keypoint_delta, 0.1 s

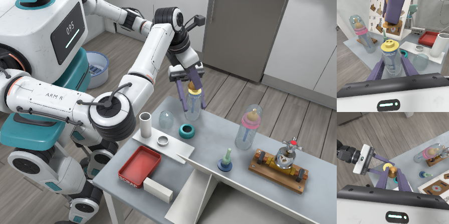R 103 582 704, 37 92 16, 41 0 -91, 29. L 112 711 717, 21 44 -87, -97 0 -24, 57. Base. Camera 773, 2 72 70, 100 -2 0

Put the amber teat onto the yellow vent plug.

R506517521502499499501499508 L500500500504500501496500499 B500500500
